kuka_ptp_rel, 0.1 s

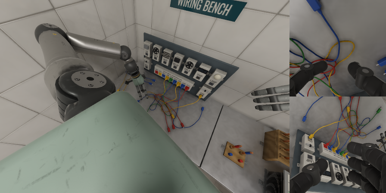R joints 131 41 -108 109 -58 37 22, 502 -73 1298, 5 44 -89, -87 46 18, 27, tips 0 -23 145, 23 21 146, 0 21 146, -23 21 146. L joints 60 95 -84 122 -51 -6 -10, 386 421 966, 23 -19 -95, 55 84 -3, 28, tips 0 23 145, 23 -99 133, 0 -22 146, -23 -103 129. Torso joints 857. Base. Camera 98 55 1570, 35 42 -84, 77 -64 0

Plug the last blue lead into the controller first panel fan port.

R: GRIP(26.7)
L: PTP_REL {A1 0.22, A2 -2.68, A3 1.18, A4 -7.48, A5 -1.02, A6 6.07, A7 -9.66}
L: GRIP(27.6)
